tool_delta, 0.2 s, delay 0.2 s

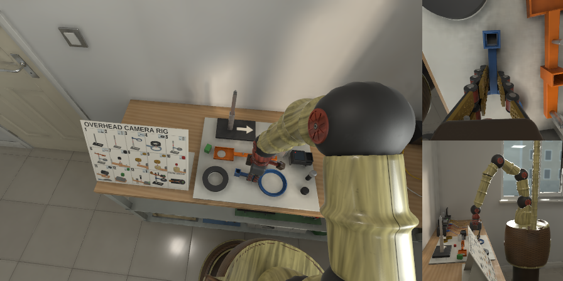R 184 872 339, 1 100 0, 26 -1 97, 17. Camera 1728, 0 86 51, 100 0 0

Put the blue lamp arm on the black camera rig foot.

R500500500500500500484
